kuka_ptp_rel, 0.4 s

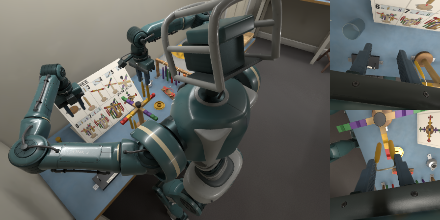R joints 118 18 -95 101 -63 89 -16, 379 -11 316, 0 0 -100, 99 13 0, 33. L joints 102 51 -93 90 98 -97 -140, 500 285 256, 0 -1 -100, 1 -100 1, 46. Torso joints 405. Base. Camera -150 354 851, 47 -44 -76, -70 -71 -3

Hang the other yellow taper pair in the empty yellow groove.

R: PTP_REL {A1 -1.24, A2 0.29, A3 -0.77, A4 1.13, A5 -1.64, A6 -1.67, A7 0.40}
R: GRIP(31.0)
